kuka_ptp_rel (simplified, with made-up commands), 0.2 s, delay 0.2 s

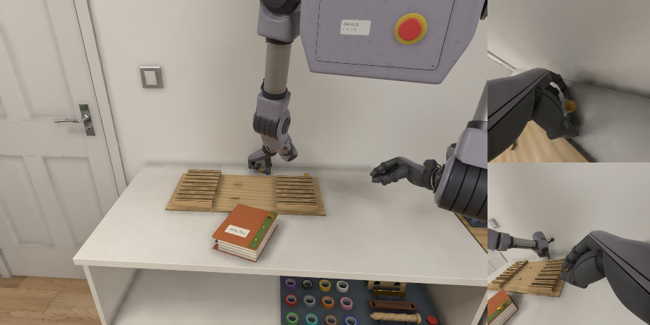R joints -35 -5 117 70 -66 -31, 212 -16 194, -19 83 -53, 92 34 20, 4, tips 15 37 125, 21 57 125, 5 57 125, -12 57 122, -30 58 110. L joints 5 10 49 -35 -51 101, 385 463 -2, 0 0 -100, -19 -98 0, 16, tips 16 -25 108, 23 -68 109, 5 -43 74, -11 -40 66, -27 -37 59. Torso joints 753. Base. Camera -717 -102 690, 77 45 -46, 50 -87 -2

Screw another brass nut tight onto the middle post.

L: GRIP(7.8)
L: SET_index({index_x -0.3, index_y 3.5, index_z -0.1})
